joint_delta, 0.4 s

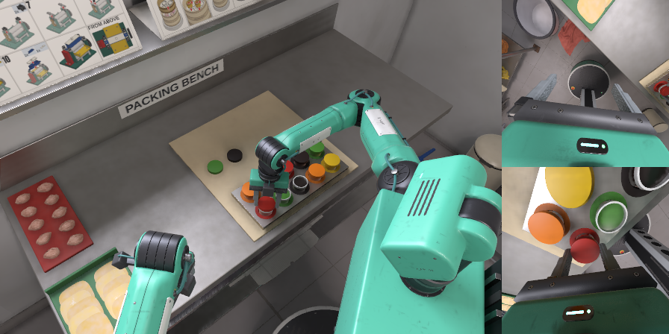R joints 49 66 -57 132 -99 91 -45, 408 -272 71, -4 14 -99, -97 -26 0, 54. L joints 101 40 -84 116 -76 98 -102, 482 134 261, 0 0 -100, 0 -100 0, 110. Torso joints 640. Base. Camera 261 348 1083, 19 -57 -80, -94 -35 3

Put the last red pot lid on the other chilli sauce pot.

R534465450518430559552512 L500500500500500500501500 B500500500
